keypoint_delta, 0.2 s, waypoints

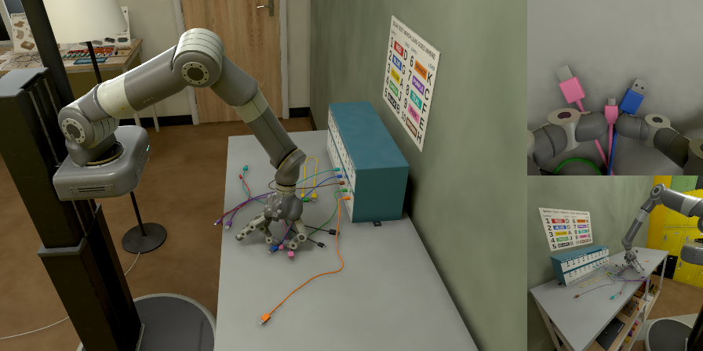R 5 884 937, -11 97 -23, -94 -3 35, 6, tips 0 -19 158, 30 125 157, 0 10 160, -30 125 157. Base. Camera 893, -3 55 83, 100 5 0

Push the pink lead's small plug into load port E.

R500501499495500503506501499t500504499i500498502m500496498r500498502 B500500500
